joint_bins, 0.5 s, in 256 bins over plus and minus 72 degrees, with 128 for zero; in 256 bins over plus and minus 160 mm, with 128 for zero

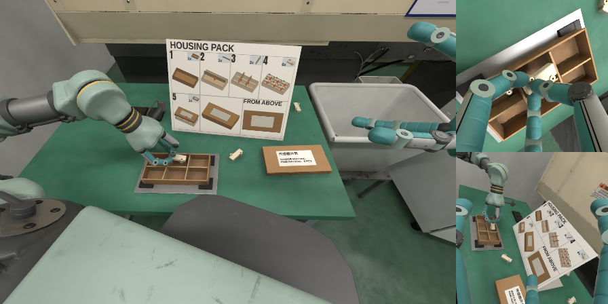R joints 42 41 2 136 -92 77 -112, 359 -114 347, 19 98 -7, 98 -20 -4, 142, tips 0 -82 147, 71 41 147, -71 41 147. L joints 47 83 -48 140 -117 87 -38, 331 293 65, 18 -31 -94, 35 -87 35, 8, tips 0 6 142, 15 -5 146, -14 -5 146. Torso joints 328. Base. Head 19 53. Camera 94 25 503, 56 20 -81, 33 -94 0

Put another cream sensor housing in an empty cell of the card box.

128 128 128 128 128 128 128 255 128 128 128 128 128 128 128 128 128 140 114 123 130 110 160 130 0 128 129 129 128 128 128 128 128 128 128 128 128 128 128 128
